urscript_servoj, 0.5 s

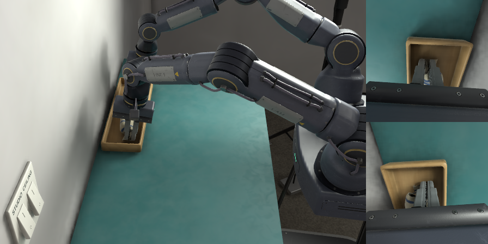R joints 5 63 10 53 -33 58 -83, 679 -216 884, 15 1 -99, -98 -10 -15, 2. L joints -12 69 9 53 -37 59 -51, 655 36 884, 16 1 -99, 98 10 16, 9. Torso joints 542. Base. Camera 350 1096 1783, 11 -78 -61, -99 -15 1
servoj([0.0920, 1.1001, 0.1662, 0.9290, -0.5684, 1.0142, -1.4458]) # right
rq_move(250) # right
servoj([-0.2143, 1.2089, 0.1609, 0.9303, -0.6404, 1.0364, -0.8901]) # left
rq_move(234) # left
set_torso([0.542])
set_base([0.000, 0.000, 0.0000])

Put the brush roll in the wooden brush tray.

servoj([0.1032, 1.0963, 0.1693, 0.9197, -0.5656, 1.0224, -1.4619]) # right
rq_move(218) # right
servoj([-0.2045, 1.1927, 0.1608, 0.9481, -0.6403, 1.0320, -0.8964]) # left
rq_move(217) # left
set_base([0.000, 0.000, 0.0001])
